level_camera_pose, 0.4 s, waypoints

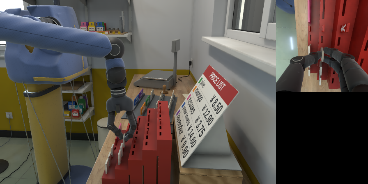R -63 460 861, 9 100 0, 99 -8 -9, 0, tips 0 -10 176, 15 12 178, -15 13 177. Base. Camera 586, 0 30 95, 100 1 0
R484615465509600500599492491000t500500500i500500500m500500500 B500500500

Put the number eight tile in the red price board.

R484617465510600501599490491000t500523488i500479490m500481491
